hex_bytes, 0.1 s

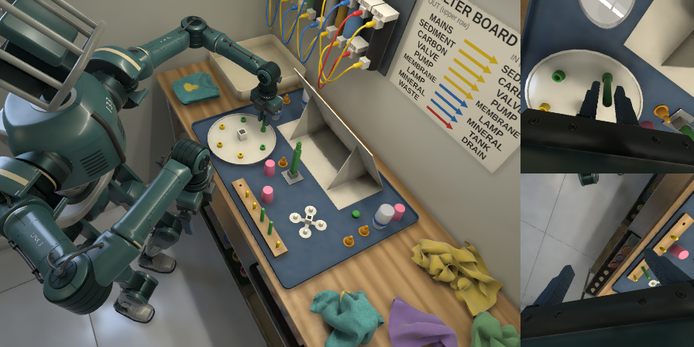R -107 782 468, 0 100 0, 28 0 96, 110. L 70 951 958, -1 100 0, 75 0 -67, 24. Base. Camera 1877, 5 80 60, 100 -6 0

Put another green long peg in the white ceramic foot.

8008008008008008000007FE7FE776800800800C87800800800
